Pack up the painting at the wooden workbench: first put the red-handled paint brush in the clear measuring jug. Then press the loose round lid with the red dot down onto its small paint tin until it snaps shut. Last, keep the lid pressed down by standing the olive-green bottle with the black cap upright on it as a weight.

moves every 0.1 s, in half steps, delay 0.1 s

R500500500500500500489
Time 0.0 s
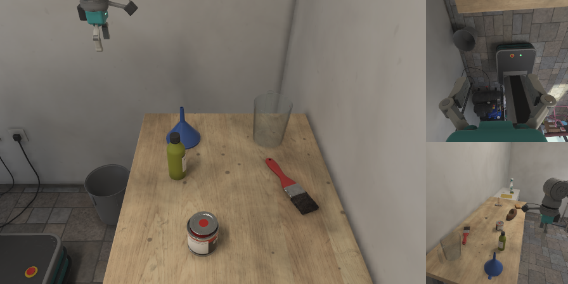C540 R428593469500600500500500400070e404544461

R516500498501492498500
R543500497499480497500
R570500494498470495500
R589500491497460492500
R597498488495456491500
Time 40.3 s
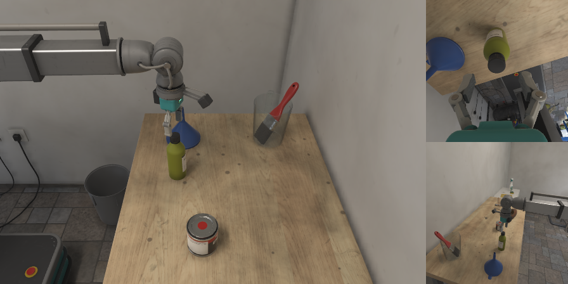C540 R477629426500600500467500405057e451580426

R500504500
R500518500e502518501
R500532500e502532501
R500538500e502538501
R500532500e502532501
R500516500e502518501
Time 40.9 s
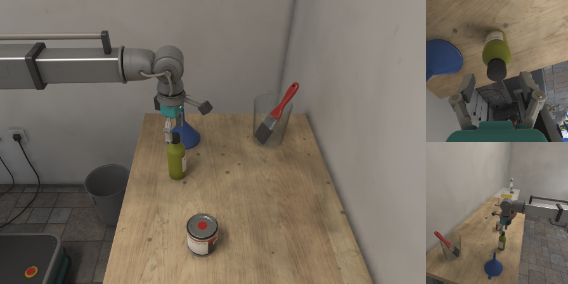C540 R477636426500600500467500405057e451588426

hold
hold
hold
hold
R500500500500500500460
R500500500500500500460
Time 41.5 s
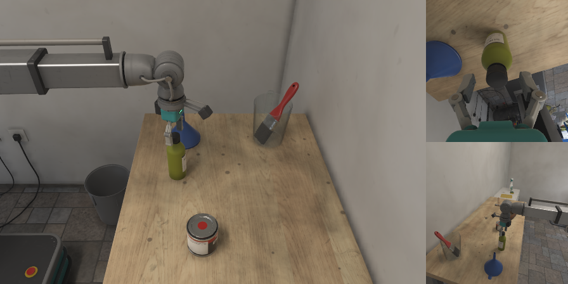C540 R477637426500600500467500405057e451588426

R500500500500500500460
R500500500500500500460
R500500500500500500460
R500500500500500500462
hold
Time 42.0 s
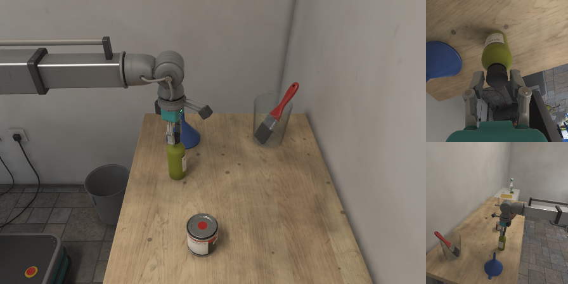C540 R477637426500600500467500405027e451588426

hold
R500496500
R500484500e503484499
R500468500e503468499
R498452499e503460499
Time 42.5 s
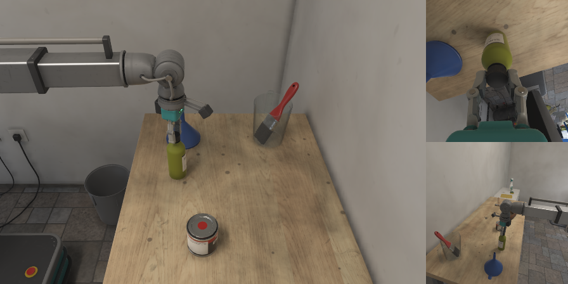C540 R477635426500600500467500405026e451585426

R498442499e501456498
R500440500e503456499
R500440500e503456499
R500442500e502458501
R500444500e502458501
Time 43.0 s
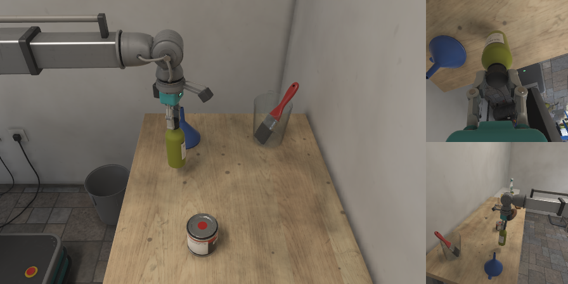C540 R477622426500600500467500405026e451572425

R500452500e502458501
R500468500e500470500
Re500490500
hold
hold
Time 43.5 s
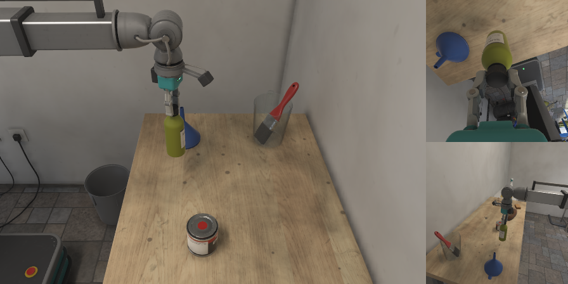C540 R477615426500600500467500405026e451566426

R498500499
hold
R506500487
R519500462
R528500436
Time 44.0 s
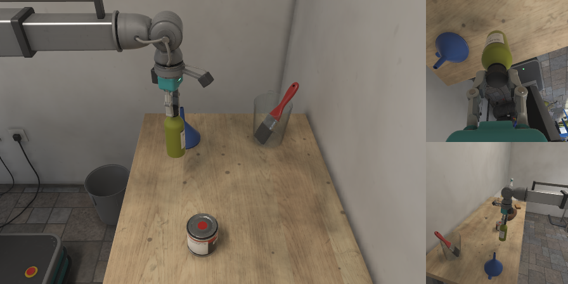C540 R478615423500600500467500405026e453566422

R537500416
R540500404
R538500399
R534500399
R530500397
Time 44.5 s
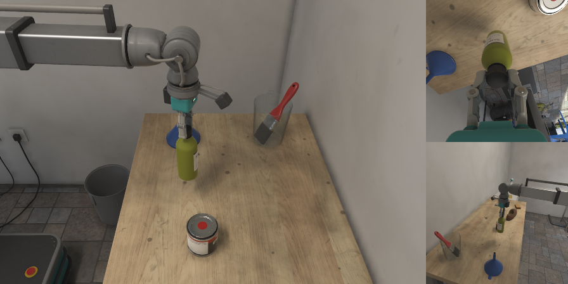C540 R489615398500600500467500405026e464566399

R528500397
R525498395
R520498406
R514498430
R508500458
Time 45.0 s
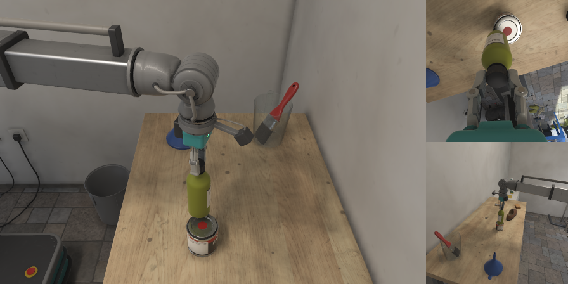C540 R495615371500600500467500405026e471566376

R501500483
R499500497
hold
hold
hold
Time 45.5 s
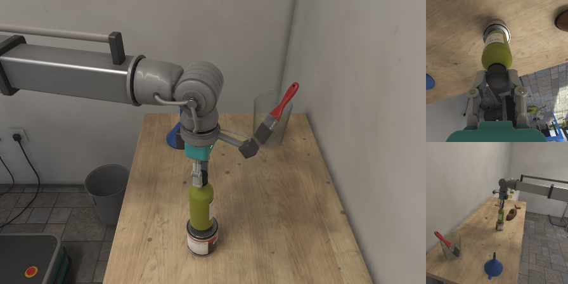C540 R496615367500600500467500405026e471566374

R499502502
R499512502e502514501
R500518500e502520501
R500516500e503518499
hold
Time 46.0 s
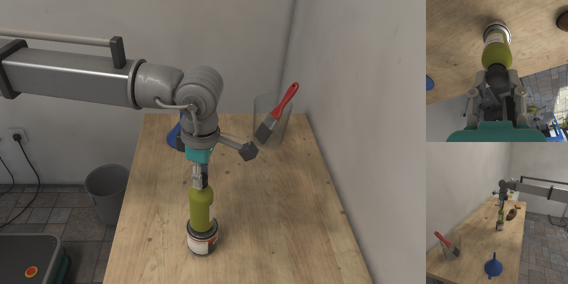C540 R496618367500600500467500405026e471569374

hold
hold
hold
R500500500500500500528
hold
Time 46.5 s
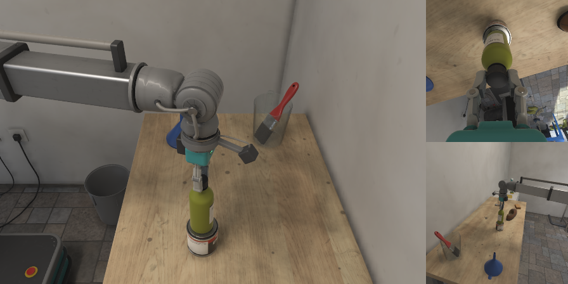C540 R496618368500600500467500405026e471569374

hold
hold
hold
hold
hold
